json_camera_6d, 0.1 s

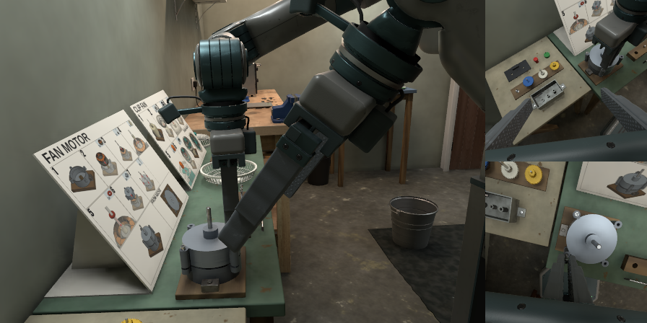R -17 105 597, 6 96 28, -8 -28 96, 8. L 25 50 395, -46 72 52, 48 -29 83, 128. Base. Camera 403, -5 -95 -30
{"right": {"position": [-0.017, 0.105, 0.597], "rotation": [-0.996, 0.076, -0.056, -0.075, -0.278, 0.958], "gripper": 0.008}, "left": {"position": [0.025, 0.050, 0.395], "rotation": [-0.748, -0.629, 0.211, 0.477, -0.288, 0.831], "gripper": 0.128}, "base": [0.000, 0.000, 0.000]}

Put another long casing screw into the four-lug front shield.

{"right": {"position": [-0.017, 0.112, 0.599], "rotation": [-0.996, 0.075, -0.057, -0.075, -0.277, 0.958], "gripper": 0.000}, "left": {"position": [0.025, 0.050, 0.395], "rotation": [-0.748, -0.629, 0.211, 0.477, -0.289, 0.830], "gripper": 0.128}, "base": [0.000, 0.000, 0.000]}
